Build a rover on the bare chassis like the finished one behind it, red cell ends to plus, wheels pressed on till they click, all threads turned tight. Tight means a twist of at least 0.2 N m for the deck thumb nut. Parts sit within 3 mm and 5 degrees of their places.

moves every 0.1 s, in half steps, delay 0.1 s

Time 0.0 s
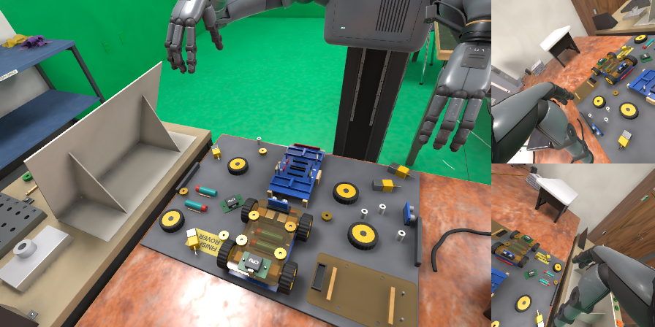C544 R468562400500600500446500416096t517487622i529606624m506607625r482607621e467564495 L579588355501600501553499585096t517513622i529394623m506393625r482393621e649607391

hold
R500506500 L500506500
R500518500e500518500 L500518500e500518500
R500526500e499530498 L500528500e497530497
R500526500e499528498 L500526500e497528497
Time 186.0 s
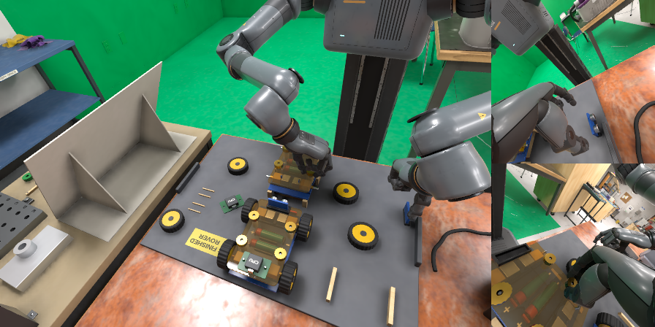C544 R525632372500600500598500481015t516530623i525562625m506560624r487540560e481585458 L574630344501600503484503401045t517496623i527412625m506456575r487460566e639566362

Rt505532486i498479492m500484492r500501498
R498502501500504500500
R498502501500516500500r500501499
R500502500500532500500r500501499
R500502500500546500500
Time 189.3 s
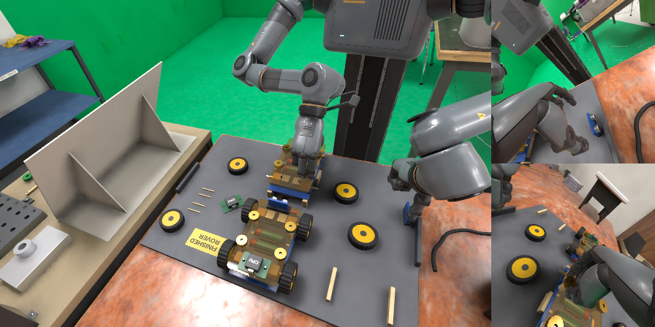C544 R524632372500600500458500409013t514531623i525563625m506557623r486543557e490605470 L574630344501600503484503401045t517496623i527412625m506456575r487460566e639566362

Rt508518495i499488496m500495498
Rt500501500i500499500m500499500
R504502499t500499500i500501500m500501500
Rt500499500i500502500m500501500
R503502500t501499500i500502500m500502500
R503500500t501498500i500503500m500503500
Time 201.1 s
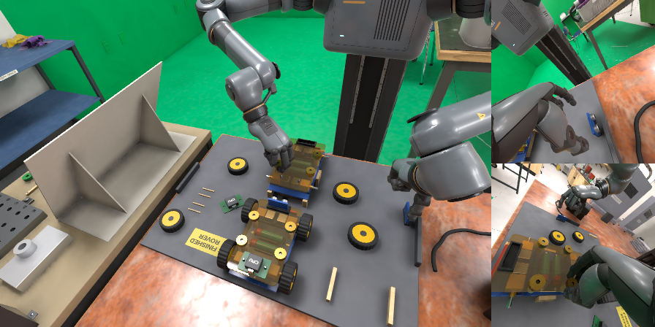C544 R505631381501600501557500418016t517530623i525562624m506561624r487541558e466560482 L574630344501600503484503401045t517496623i527412625m506456575r487460566e639567362

Rr500501499e503444482
R501502502501508502500r500501499e502458490
R501502502501520502500e502478499
R501502502501534502500
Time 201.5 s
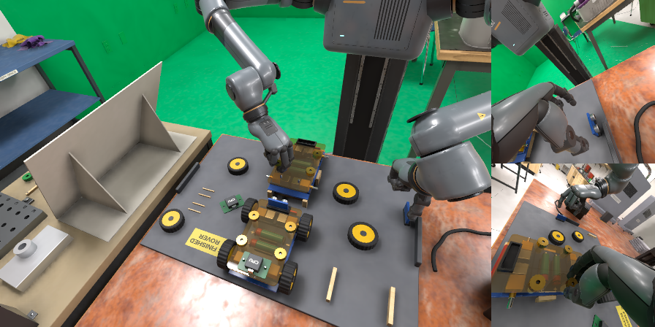C544 R505631381500600501555500416015t517530623i525561624m506561625r486543557e467549479 L574630344501600503484503401045t517496623i527412625m506456575r487460566e639566362

R501502502500548500500
R500502500500554500500
R498502501500556500500
R497502500500556500500i499488496m500479490
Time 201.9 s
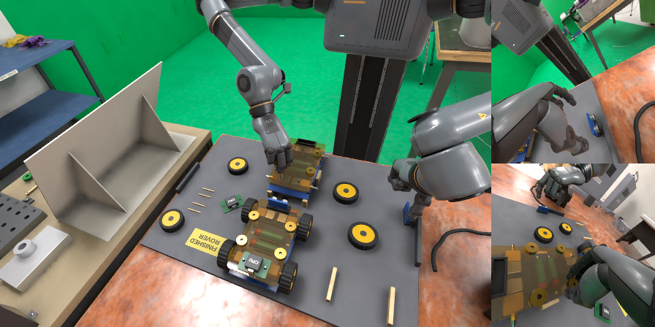C544 R505631381500600501526501404014t514531623i525559623m506563625r486543556e466551482 L574630344501600503484503401045t517496623i527412625m506456575r487460566e639566362

R497502500498552501500
R497502500498540501500
R497500500500528500500t512533486i499489495m500478489
R496500501500520500500
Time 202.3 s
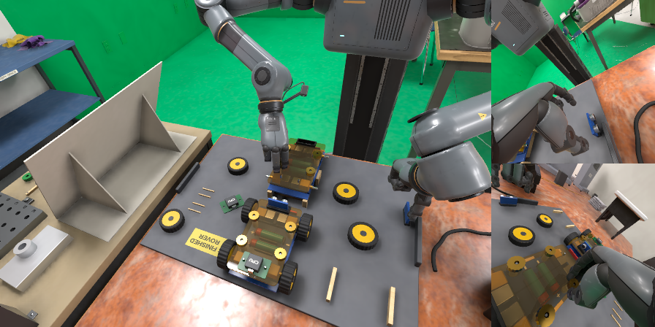C544 R506632381500600500492500400013t510531622i524557624m506564625r486543556e466558482 L574630344501600503484503401045t517496623i527412625m506456575r487460566e639566362

R496500501501518502500
R496500501503518500500t515533485i499491496
R498500501499494498500
hold
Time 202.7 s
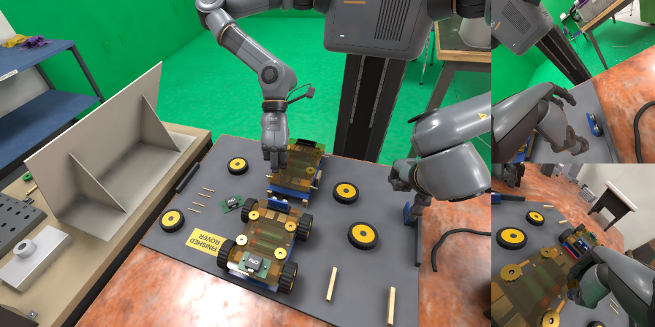C544 R506632381500600501479501402013t510531622i524557623m506564625r486543556e466560481 L574630344501600503484503401045t517496623i527412625m506456575r487460566e639566362

R498500501500496500500t515533485i499490496
R500500500
hold
Rt508519494i499494498m500487495 L503506500t500495500i499506500
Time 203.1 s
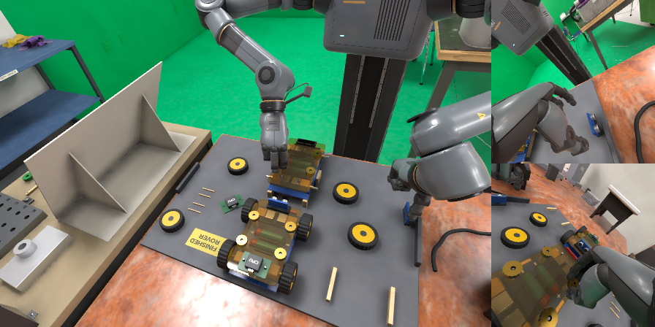C544 R506632381501600500486500401014t512531622i525558623m506564625r486543556e466560482 L574630344501600503484503401045t517496623i527412625m506456575r487460566e639566362

Rt500502500i500499500m500499500 L507516499
R500502500t500499500i500501500m500501500 L512530498t500495500i499506500
Rt500499500i500502500m500501500 L514542499t500496500i499506500
Rt501499500i500502500m500502500 L512544498
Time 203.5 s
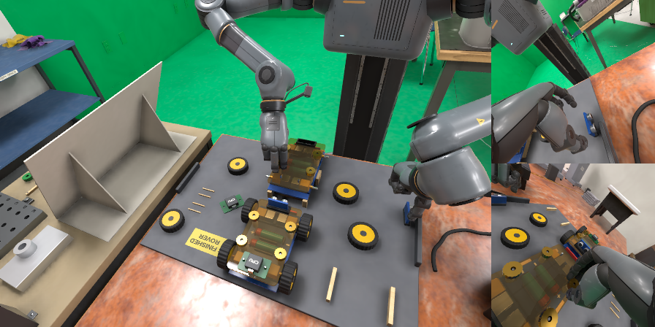C544 R506632381501600500485500401017t511529623i525559624m506565626r486543556e466560482 L575634343501600503484503401038t517492623i527418625m506456575r487460566e640568362

Rt501498500i500503500m500502500 L506536498t500497500i499505500
R498496501t503493500i501510501m500507500r500499503 L500520500t500497500i499505500
R496484501t504492500i501512500m500508499r500499505
R479470496500494500500t504495500i501511500m500505499r500499505 Lt500496500i499504500
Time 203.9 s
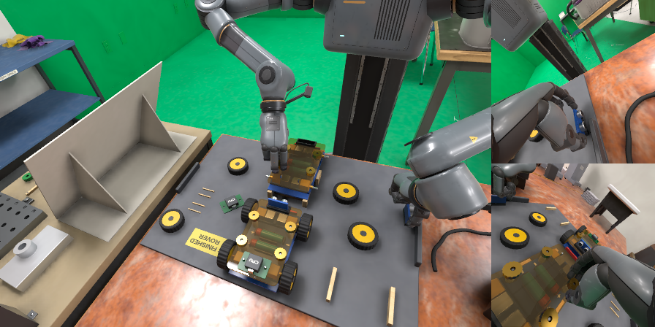C544 R506631382501600500485500401023t512526623i525564624m506568625r486543557e466560482 L577641343501600503484503401031t517488623i526424625m506456575r487460566e640571362

R448464490498484501500t502499500i500503500m500500499r500499505 Lt501500500i500500501
R419468485497474500500t501501501r500499505 L500500500t501493500i500506499m500500499
R399476483499464498500i500498501r500499505 Lt501487499i499513497m500500497r500500497
R395484481497462500500 Lt501481497i499518495
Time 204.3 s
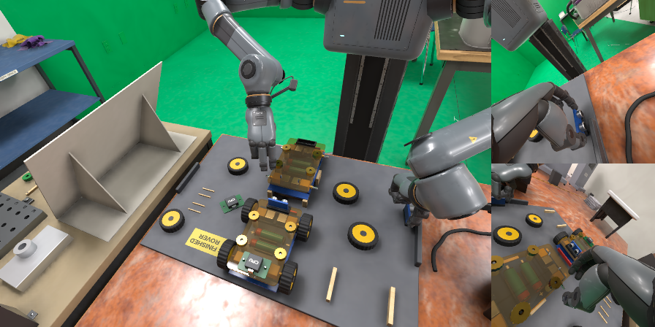C544 R495625380501600499496499400034t516522623i526572624m506572624r487541563e466553486 L577641343501600503484503401029t517487624i526426625m506456575r487460566e640571363

R404494482497468500500 Lm500500497r500500497
R428508486497478500500t501500500 Lt502480497i498518496m500500497r500500497
R458518493500488500500e502498486 Lm500500497r500500497
R482520499 Lt504481497m500500497
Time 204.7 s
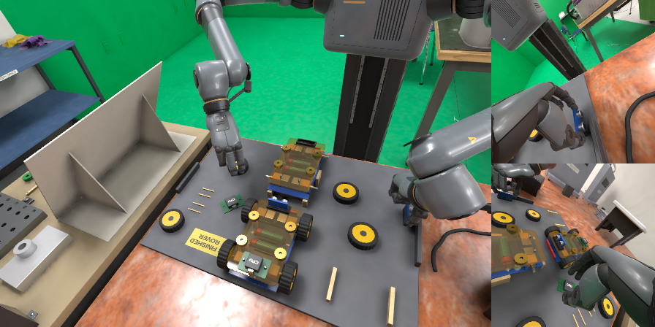C544 R475624376502600497518497402033t516522624i526571625m506572624r487541567e466548485 L577641343501600503484503401027t515485623i526427625m506456571r487460563e640571363

Lm500500497r500500497
hold
Lm500500497r500499497
hold
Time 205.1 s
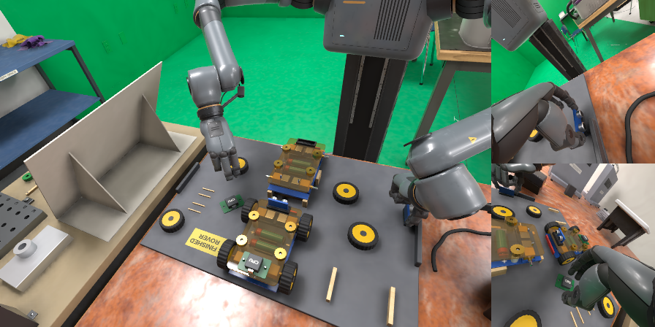C544 R473626376502600498520497402033t517522624i526571625m506572624r487541567e466548484 L577641343501600503484503401027t515485623i526427625m506456567r487460559e640571363

Ri500501500m500499500
Rt500493501i501509502m500491495 Lm500499498r500499499
Rt500481501i502521502m500482482
Rt500471499i503529499m500474463
Rt500472497i502524497m500481458
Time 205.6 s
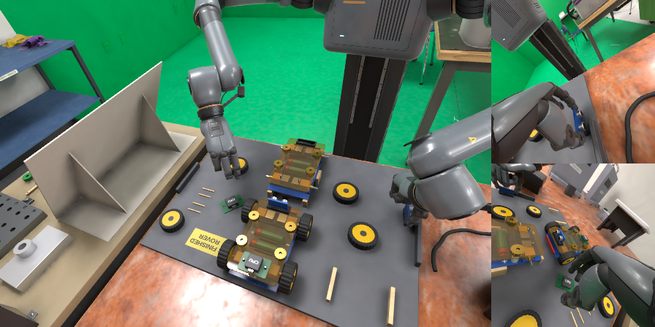C544 R473626376501600498520497402040t517516625i527581627m506562618r487541567e466548484 L577641343501600503484503401027t516485623i526427625m506455564r487458557e640571363

Rt500481497m500491471
Rm500498489
Rm500500495
Ri500501500
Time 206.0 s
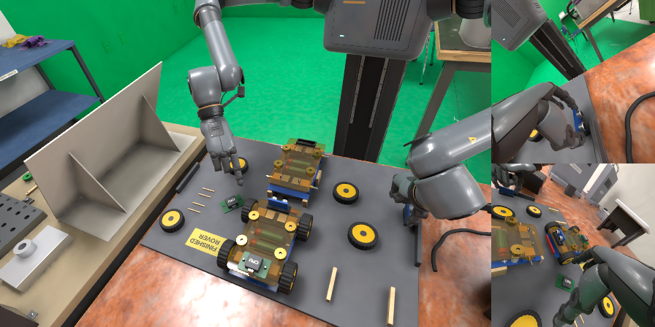C544 R473626376501600498520497402070t517488622i529604624m506543578r487541567e466548484 L577641343501600503484503401027t516485623i526427625m506455564r487458557e640571363

R500496497t500504501i499495501 L500494500500498500500
R498490494t500510502i499490501 L500478503500496500500
R492492481t500511501i499489500 L487462516499488498500
R481504461t500512500i499491499 L466450540498472494500e510476497
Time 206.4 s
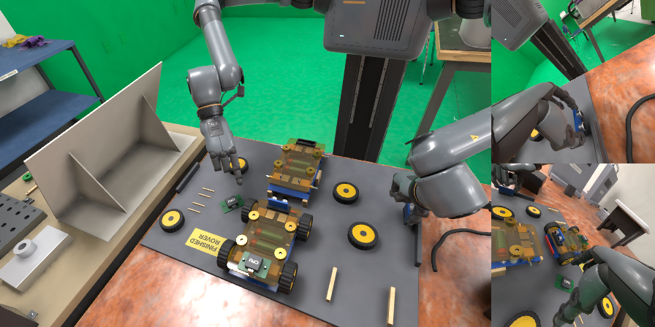C544 R473625375501600498520497402064t517491623i528599626m506543575r487541567e466548483 L577639343501600503486503401027t516485623i526427625m506455564r487458557e640571362

R476522448498498501500t500512500i499492499 L445448562498456491500e510474497
R475536446t500513500i499489500 L429452578498440488500
R480538459t500505500i500494500 L422460585499430486500
R488530476i500499500 L421464587499422486500
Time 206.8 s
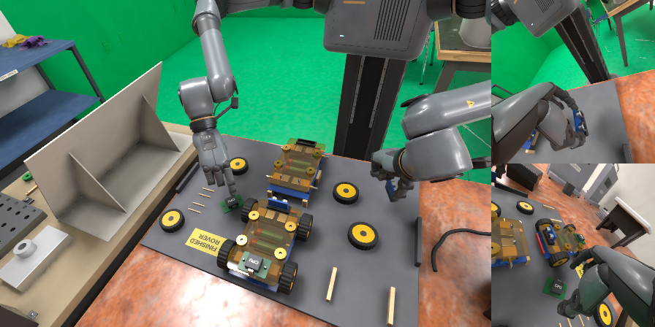C544 R468629365501600497521497402042t517506623i527586625m506543575r487541567e468553473 L566629355507600502516500401027t516485623i526427625m506455564r487458557e643566362

R495518491t500501500i500499500 L422470588502420486500e504486499
Rt500508500i499491500m500500499r500500499 L424474587506420488500t505481497i498519495r500499500e496484498
Rt500501500i500498500m500500501r500499500 L419480588507420489500e488486497
Rt500502500i500498500m500500501 L418484589507424489500e476490496
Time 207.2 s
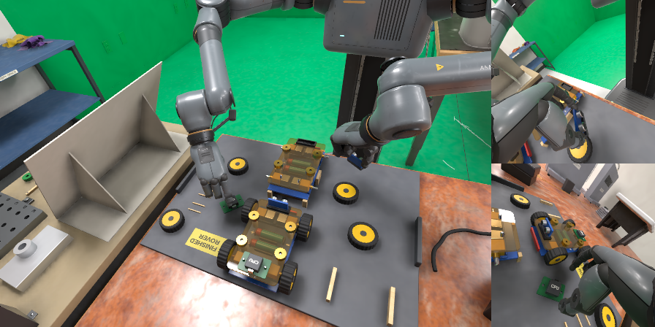C544 R467634362501600497521497402036t517510623i527582625m506543574r487541566e469556469 L549622374517598509568495427027t516485623i526427625m506455564r486458557e642563362

Rt500499500i500503500m500500501r500500501 L419490591508432491500e465494495
L424498584509448495500e453500496
L440506569506466498500
L463514543503484500500
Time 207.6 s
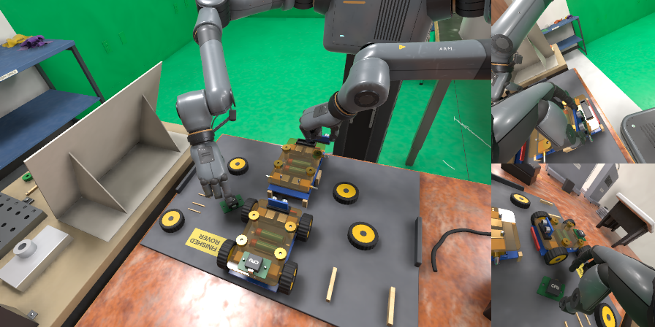C544 R466634362501600497521497402034t517512623i527581625m506543575r487540567e469556469 L532620393517596522594491466027t517485623i526427625m506455564r486457557e634561360

L482516522
hold
L498502501
hold
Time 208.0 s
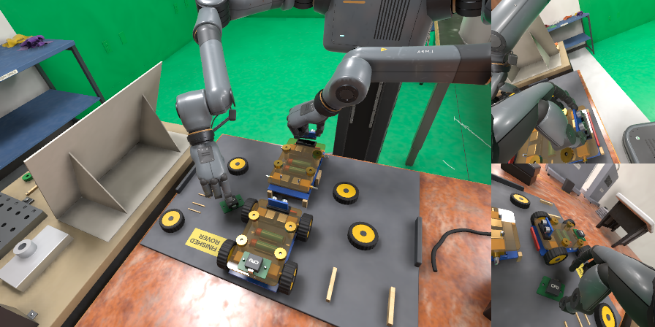C544 R466634362501600497521497402034t517512623i527581625m506543575r487540567e469556469 L527623399515596524596491473027t517485623i526427625m506455564r486457557e629563361

hold
hold
R502500499e499528508
R502500499499500498500e498548514 Lt502481497
Re501556517
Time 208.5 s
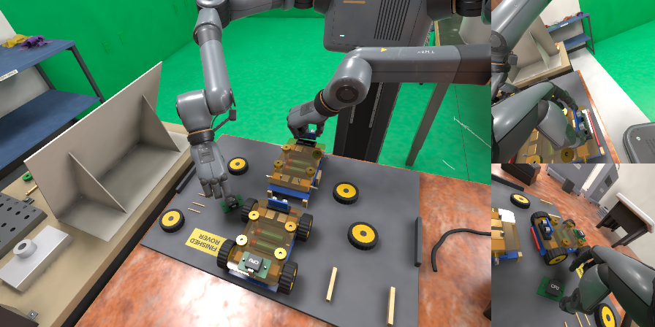C544 R467634362501600497521497402034t517512623i527581625m506543575r487540567e469558470 L527623399515596524596492473027t517485623i526427625m506455564r486457557e630563361

Re503552510
Re506552511
R500498500e509554508
Re512554506
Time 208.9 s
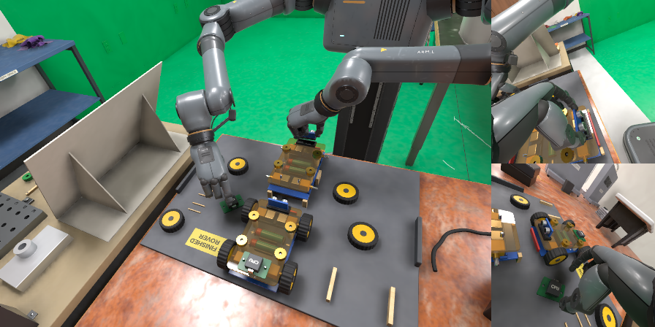C544 R467634362502600497521496402034t517512623i527581625m506543575r487540567e469570473 L527623399515596524596492473027t516485623i526427625m506455564r486457557e630564361

Re515554503
R498500501e516548500
Re510528500
hold
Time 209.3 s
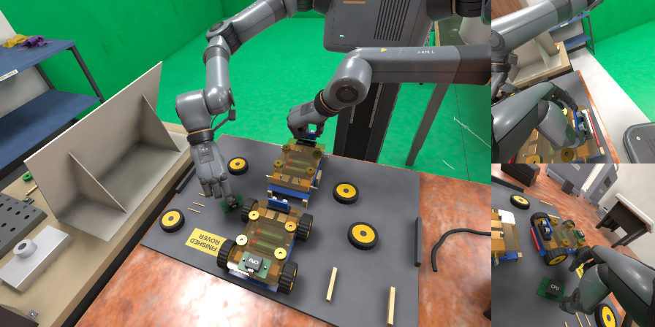C544 R467634362502600497521497402034t517512623i527581625m506543575r487540567e472581474 L527623399515596524596492473027t516485623i526427625m506455564r486457557e630564361

hold
hold
R506512501t500505500i500495500 L498502501
R511526501 L496506501502502499500t503482497i498518495
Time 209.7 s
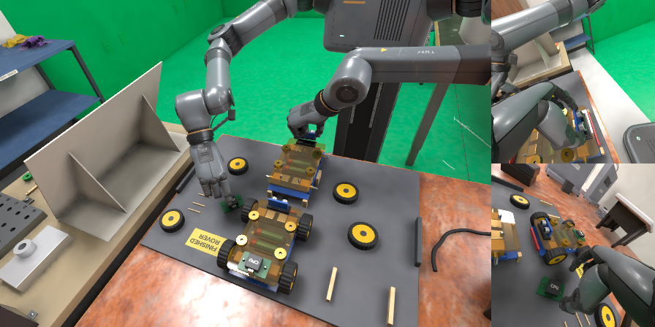C544 R466634362501600497521496402034t517512623i527581625m506543575r487540567e473582474 L527623399515596524596492473027t516485623i526427625m506455564r486457557e630564361

R517542502t500505500i500495500 L497512500
R514548502t500504500i500495500 L499514498t503483498i498517496
R510542502t500503500i500495500 L500512500
R504526502t500503500i500495500 L498508501
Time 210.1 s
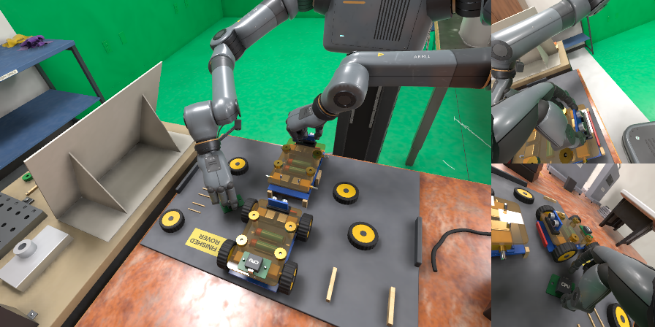C544 R469643362502600497521497402025t517518624i526574625m506543575r487540567e474586474 L526625399516596525596491472027t516485623i526428625m506455564r486457557e629565361

R502512499t500504500i500495500 L493504501
Rt500504500i500495500 L490500500497500503500i498516496
Rt500504500i500495500 L498500504482500512500
Rt499500500i500499500 L506502511468500523500
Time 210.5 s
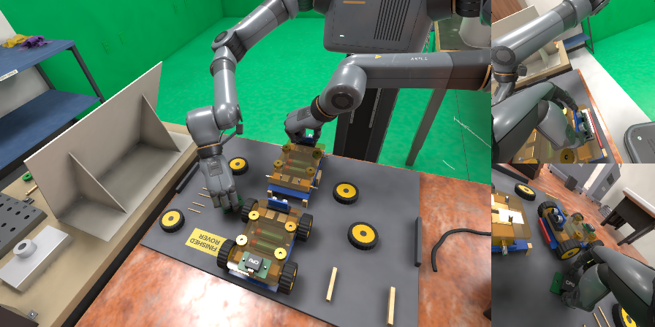C544 R470645362501600497521497402020t517521624i526569625m506543575r487540567e475587474 L525626399514596522596492472028t516486624i526428625m506455564r486457557e627566361

Rt500506499i499494498m500500499r500500499 L510504515469500525500
Rt501512497i499488496m500500497r500500497 L510508512478500518500
Rt502516496i499485495 L505508506489500509500
Ri499486496m500500497r500500497
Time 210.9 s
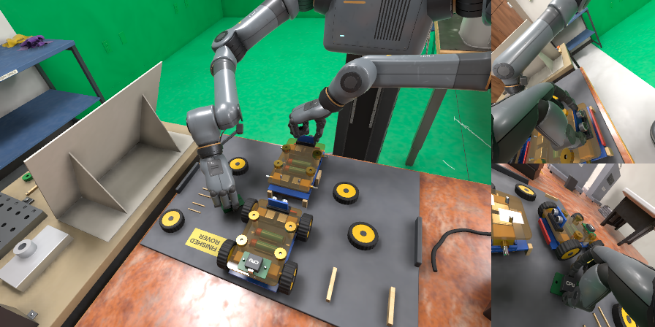C544 R470645362501600497521497402018t516522623i525567624m506544573r487540565e475587474 L526627401500600503596501473028t517486624i526428625m506455564r486457557e633567361

Rt503516497i499485496m500500497r500500497
Rm500500497r500500497
Rt503515497m500500497r500500497 Lt502487498i499511497
L500502500t501496500i500504500
